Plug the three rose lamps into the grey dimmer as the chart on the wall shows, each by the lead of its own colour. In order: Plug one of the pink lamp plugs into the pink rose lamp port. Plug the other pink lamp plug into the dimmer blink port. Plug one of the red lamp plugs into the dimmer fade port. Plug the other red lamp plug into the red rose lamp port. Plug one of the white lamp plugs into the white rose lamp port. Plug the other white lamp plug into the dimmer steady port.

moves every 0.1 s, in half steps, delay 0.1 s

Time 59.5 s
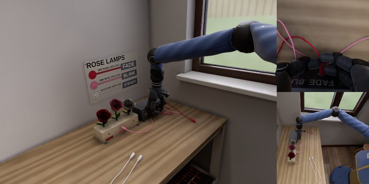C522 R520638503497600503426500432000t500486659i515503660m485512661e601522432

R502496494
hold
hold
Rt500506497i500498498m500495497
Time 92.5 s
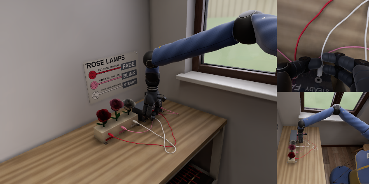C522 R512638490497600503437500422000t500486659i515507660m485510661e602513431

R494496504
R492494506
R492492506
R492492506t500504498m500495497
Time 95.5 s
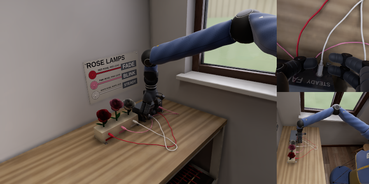C522 R510635491497600504437501422023t500477659i515522660m485522660e599512430

R535436454512500505500
R541428444518500509500e605454492
R544426438523500511500e615458487
R542428434529500514500e617464481
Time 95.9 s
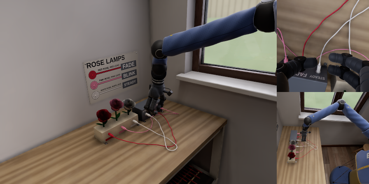C522 R518622482492599515437507423023t500477659i515522660m485522660e617503429

R542432434531500514500e612470476
R542434434531500516500e606476474
R540434434531500516500
R537440440527500514500
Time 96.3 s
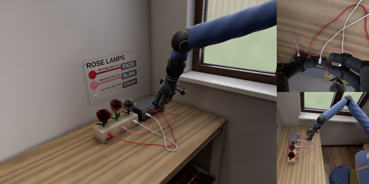C522 R526609470482592536436517425023t500477659i515522660m485522660e642495424

R531448450524500509500
R524462463514500505500
R515472475506500502500
R507484486
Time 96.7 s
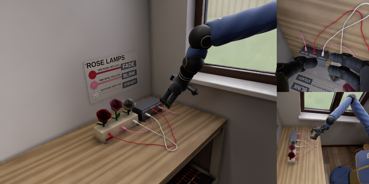C522 R533597459476582551434525429023t500477659i515522660m485522660e656492419

hold
hold
hold
hold
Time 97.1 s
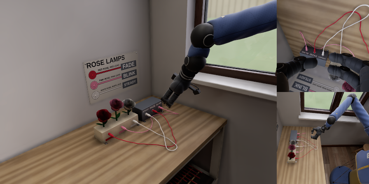C522 R534596458475582552434525429023t500477659i515522660m485522660e657491418

hold
hold
hold
hold
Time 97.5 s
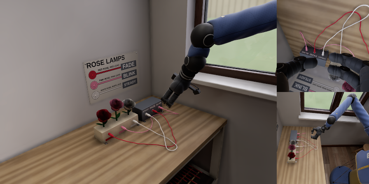C522 R534596458475582552434525429023t500477659i515522660m485522660e657491418

hold
hold
hold
hold
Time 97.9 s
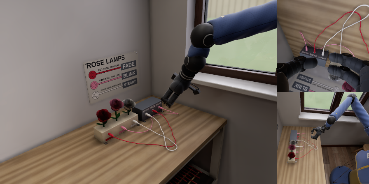C522 R534596458475582552434525429023t500477659i515522660m485522660e657491418

done
